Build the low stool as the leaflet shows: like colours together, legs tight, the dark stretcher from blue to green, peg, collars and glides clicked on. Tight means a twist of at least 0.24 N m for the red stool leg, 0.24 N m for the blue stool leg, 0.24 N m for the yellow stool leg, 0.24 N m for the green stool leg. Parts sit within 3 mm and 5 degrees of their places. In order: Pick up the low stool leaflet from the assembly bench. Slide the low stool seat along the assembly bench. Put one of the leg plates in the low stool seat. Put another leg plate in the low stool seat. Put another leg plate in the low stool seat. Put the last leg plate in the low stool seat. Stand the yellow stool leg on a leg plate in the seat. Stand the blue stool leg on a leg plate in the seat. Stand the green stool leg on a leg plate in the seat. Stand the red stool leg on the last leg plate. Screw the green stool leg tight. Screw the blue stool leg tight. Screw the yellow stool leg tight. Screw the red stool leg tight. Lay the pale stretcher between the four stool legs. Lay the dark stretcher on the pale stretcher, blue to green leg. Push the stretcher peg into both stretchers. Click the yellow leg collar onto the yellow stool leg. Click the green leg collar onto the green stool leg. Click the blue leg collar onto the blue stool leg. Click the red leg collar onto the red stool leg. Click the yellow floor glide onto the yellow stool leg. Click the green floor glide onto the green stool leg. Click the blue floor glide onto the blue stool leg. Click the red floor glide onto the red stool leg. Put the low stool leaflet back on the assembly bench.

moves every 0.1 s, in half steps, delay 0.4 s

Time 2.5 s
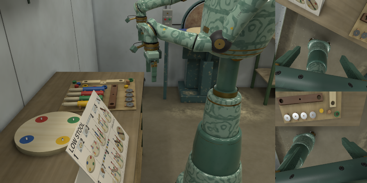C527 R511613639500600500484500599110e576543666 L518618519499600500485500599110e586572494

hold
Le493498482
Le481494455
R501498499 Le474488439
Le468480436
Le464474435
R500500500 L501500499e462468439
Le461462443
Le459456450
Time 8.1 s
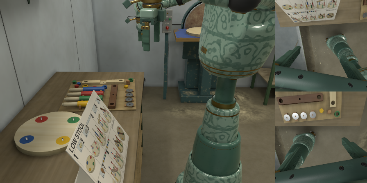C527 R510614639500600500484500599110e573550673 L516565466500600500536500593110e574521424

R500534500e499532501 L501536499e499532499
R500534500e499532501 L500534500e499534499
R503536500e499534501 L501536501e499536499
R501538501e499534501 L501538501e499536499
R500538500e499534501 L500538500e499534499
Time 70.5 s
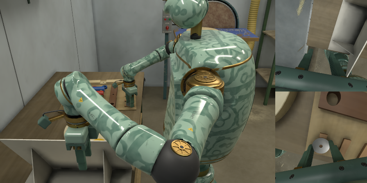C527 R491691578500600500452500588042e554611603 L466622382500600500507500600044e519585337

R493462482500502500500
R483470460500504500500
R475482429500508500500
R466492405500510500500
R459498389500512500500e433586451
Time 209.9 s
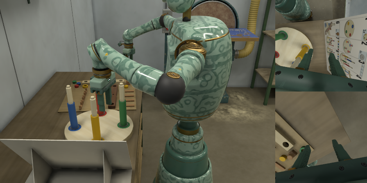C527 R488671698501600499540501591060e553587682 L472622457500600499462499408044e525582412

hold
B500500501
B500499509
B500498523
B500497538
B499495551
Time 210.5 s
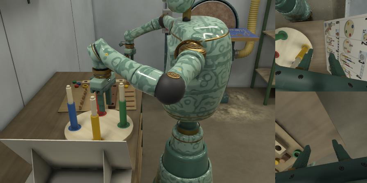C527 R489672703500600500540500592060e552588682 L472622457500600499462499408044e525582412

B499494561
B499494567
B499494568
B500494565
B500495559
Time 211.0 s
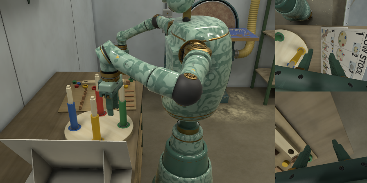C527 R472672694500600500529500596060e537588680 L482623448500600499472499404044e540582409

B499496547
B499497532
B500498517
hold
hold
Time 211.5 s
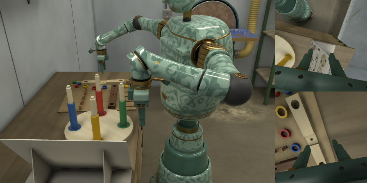C527 R439672668500600500505500600060e505588671 L508623432500600499497499400044e574582408

hold
hold
R504524501500498500494
R507550504501496501500
R506556503
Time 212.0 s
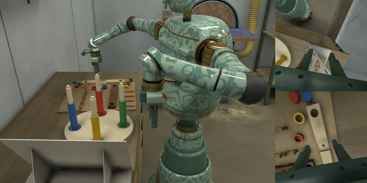C527 R432672661500600500499500600060e498588667 L515622429500600499503499400044e583582409

R503550500
R500544500
R500538500
R500526500
R500516500
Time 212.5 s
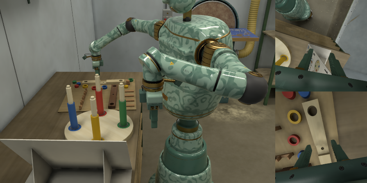C527 R433681661500600500497500600054e496590666 L515622429500600499503499400044e583582409

R501508501
R500502500500500500460
R500500500500500500460
R501500501500500500460
hold
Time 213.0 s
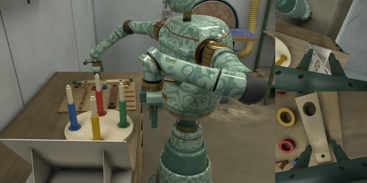C527 R433690661500600500497500600054e492593663 L515622429500600499503499400044e583582409

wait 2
R500496500
R500484500
R501468499
R501454499
R501446496
R503442480500494500500
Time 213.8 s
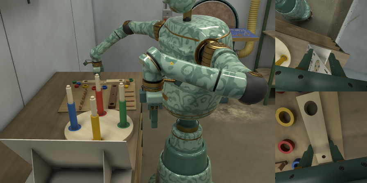C527 R433690661500600500497500600042e492593662 L515622429500600499503499400044e583582409

R506442460499486499500
R509436432499478499500
R512430407499470499500
R514426394500464500500
R514428391500464500500
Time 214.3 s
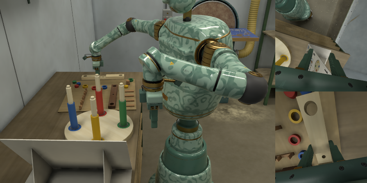C527 R433680660500600500497500600042e497589667 L515622429500600499503499400044e583582409

R514428388500464497500
R514428388500464497500
R514426386499462499500
R515428387499462499500e455470466
R517428388499462499500e449464457
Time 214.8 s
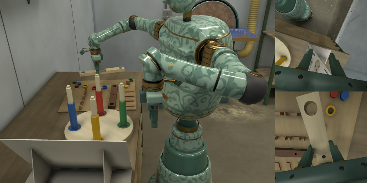C527 R436661638499600500471499596042e499586668 L515623429500600499503499400044e583582409

R515426387499462499500e448460447
R514430388499464499500e448456439
R514430386499464499500e447454429
R515442384500462500500
R517456380500462500500
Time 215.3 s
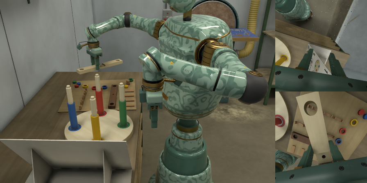C527 R440639605499600500437499578042e488579660 L515622429500600499503499400044e583582409

R517476377500464500500
R518490373499464499500
R515498370499464499500
R517500369499464501500
R517500369499464501500
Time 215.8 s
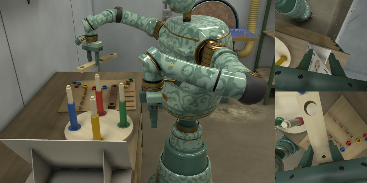C527 R444623574500600500414499551042e474568640 L515622429500600499503499400044e583582409

R518500370497464500500
R517500374497464500500
R514500386499468501500
R512500412499476501500
R508500442499484501500
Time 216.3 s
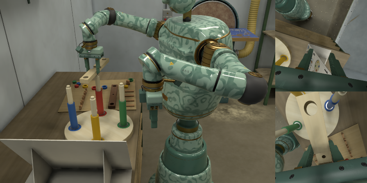C527 R448622538500600501402500519042e465566609 L515622429500600499503499400044e583582409

R503500475
hold
R499500501
hold
hold
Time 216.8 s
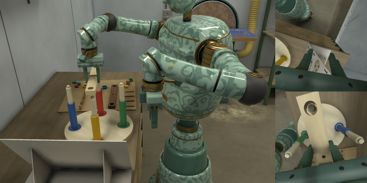C527 R452622511500600501400500493042e466568582 L515623429500600499503499400044e583582409

R501506501
R503512503500502500500
R503518503
R503524503500502500500
R504528501
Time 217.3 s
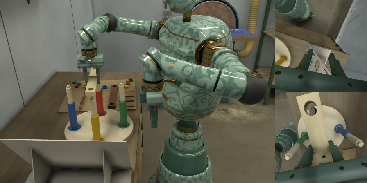C527 R452622510500600500400500492042e466569582 L515623429500600499503499400044e583582409

R503528500
R500532500
R500540503
R499546501
R499548501
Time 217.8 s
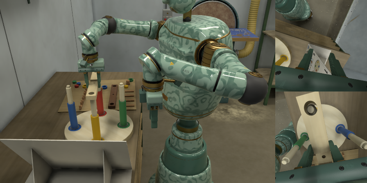C527 R452628511500600500400500494042e465572582 L515623429500600499503499400044e583582409

R499546501
R499548501
R499542501
R499532501
R499520501
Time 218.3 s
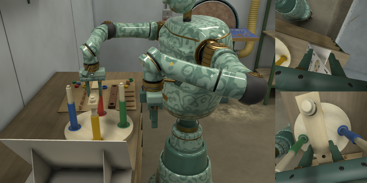C527 R453640510500600500400500493042e464579582 L515623429500600499503499400044e583582409

R499510501
hold
hold
R500498500500500500500
hold
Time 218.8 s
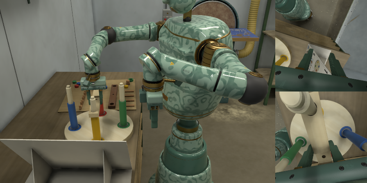C527 R453649511500600500400500493042e464585582 L515622429500600499503499400044e583582409

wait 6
R500500500500500500513
hold
hold
hold
R501494501
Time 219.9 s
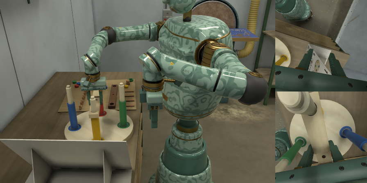C527 R453650511500600501400500493042e464585582 L515622429500600499503499400044e583582409

R501474501
R500454500497500500500
R500436500
R501424501500500500500
R500418500
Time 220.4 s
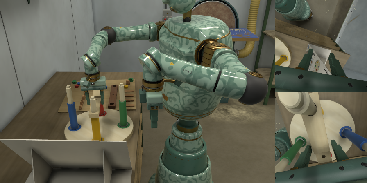C527 R453649511500600501400500493055e464585582 L515623429500600499503499400044e583582409

R501424504
R505446523
R508466548
R509480581
R512488606501502499500
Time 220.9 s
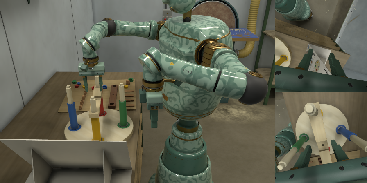C527 R452632511500600499400500494055e465575583 L515623429500600499503499400044e583582409

R514496620
R516500625501502499506
R516500627
R516504625501502499500
R514516618
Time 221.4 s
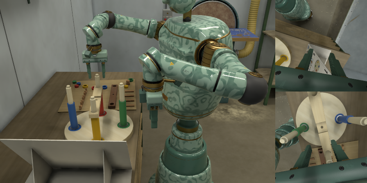C527 R455622530500600499400500494055e464568600 L515623429500600500503500400044e583582409

R515534609501502499500
R513562593
R509586578503502500500
R509600569503504500500
R509604564
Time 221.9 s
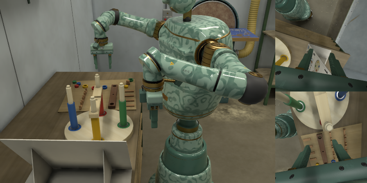C527 R458625563499600499400499496061e470570633 L515622429500600500503500400044e583582409

R509608567
R508604565500502500500
R508600562
R507590555
R507566541501502501500
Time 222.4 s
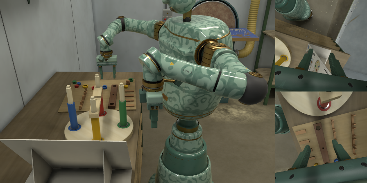C527 R461650583500600500400500498061e480584652 L515623429500600500503500400044e583582409

R505542526
R501520513
hold
hold
R501504499500500500494
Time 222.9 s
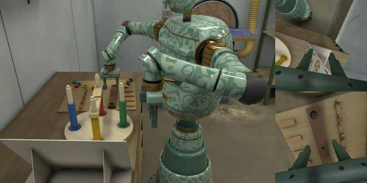C527 R463672597500600500400500499061e489593660 L515622429500600499503499400044e583582409

R503530500
R503556503500498500500
R503560503
R501552501
R501536501
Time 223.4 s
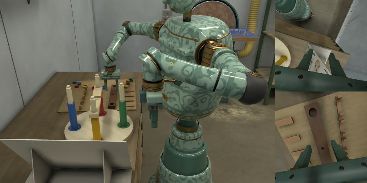C527 R463675598500600500400500500055e490594661 L515622429500600499503499400044e583582409

R501520501e494502494
R500510500
R499504499499500501460
R500502500500500500460
R501500501500500500460
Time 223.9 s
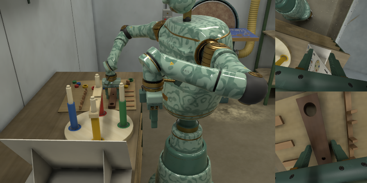C527 R463690599500600500400500499055e488599658 L515622429500600499503499400044e583582409

R500498500500500500490
R500498500500500500490
R500498500500500500490
R501496501
R501484501
R500468500
R501456499
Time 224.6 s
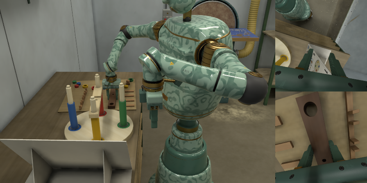C527 R463691599500600500400500499042e487599657 L515623429500600499503499400044e583582409

R503446497500498500500
R500434483500486500500
R499422467500470500500
R498406455501458499500
R499388448501450499500
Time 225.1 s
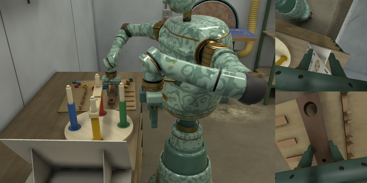C527 R463683599500600499400500498042e488597659 L515622429500600499503499400044e583582409

R499380442500446500500
R499382442500446500500e464454463
R499380442500446500500e462444456
R499384442501448499500
R498396432501446499500
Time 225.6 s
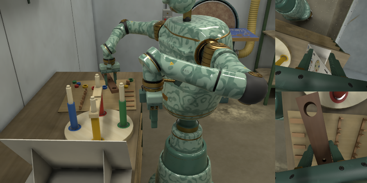C527 R463658588500600500407500464042e485591657 L515623429500600499503499400044e583582409

R498414418500446500500
R500446400500448500500
R498472381500446500500
R497492374499448501500
R497498368497448500500
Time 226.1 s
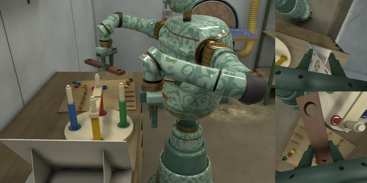C527 R462628571500600500436500423042e476577645 L515622429500600499503499400044e583582409

R497500374497450500500
R497500383497454503500
R498500409497464503500
R499500439499476501500
R499500470499488501500
